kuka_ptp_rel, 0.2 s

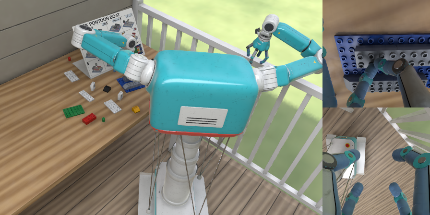R joints 56 85 -22 133 -75 104 14, 333 -328 273, 12 1 -99, -64 -77 -9, 62, tips 0 -38 123, 38 0 123, 0 37 123, -38 0 123. L joints 73 74 -87 111 -92 66 38, 416 326 46, -1 -4 -100, 97 -25 0, 0, tips 0 5 122, 85 0 117, 0 -5 123, -86 0 117. Torso joints 392. Base. Camera -1004 267 1134, 73 -8 -68, -1 -99 10

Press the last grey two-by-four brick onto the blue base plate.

R: GRIP(61.4)
